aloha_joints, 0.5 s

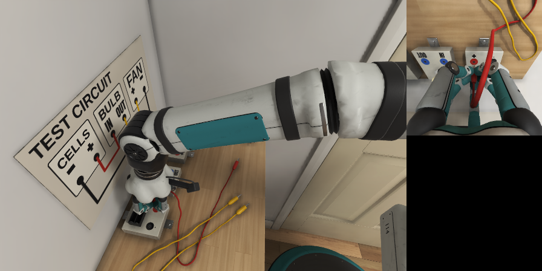R joints -14 37 78 0 57 -39, 707 158 939, 14 4 -99, 61 79 11, 8, tips 0 -14 144, 12 -5 143, 8 8 143, -6 8 142, -11 -5 143. Torso joints 602. Camera 464 326 1452, 33 -61 -72, -88 -47 -1
[-0.237, 0.649, 1.360, 0.003, 0.986, -0.675, 0.05, 0.000, -0.014, 0.144, 0.012, -0.005, 0.143, 0.008, 0.008, 0.143, -0.006, 0.008, 0.142, -0.011, -0.005, 0.143, 0.602]

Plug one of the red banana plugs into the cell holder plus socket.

[-0.248, 0.622, 1.443, -0.037, 0.871, -0.643, 0.00, 0.000, -0.011, 0.143, 0.007, -0.003, 0.141, 0.005, 0.003, 0.138, -0.005, 0.006, 0.140, -0.004, -0.004, 0.138, 0.602]
